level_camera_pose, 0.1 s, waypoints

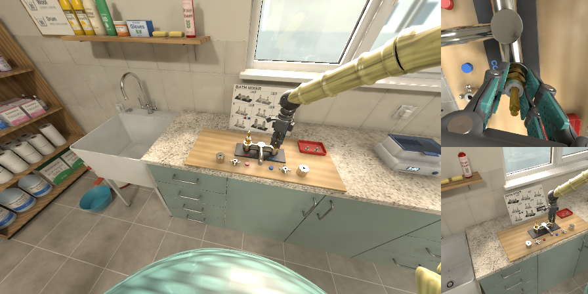R 300 499 602, 0 100 0, 60 0 80, 27. Base. Camera 611, 0 66 75, 100 0 0
R575625401500600500560500580027 B500500500

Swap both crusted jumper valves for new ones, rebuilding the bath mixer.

R575625401500600499559501581043
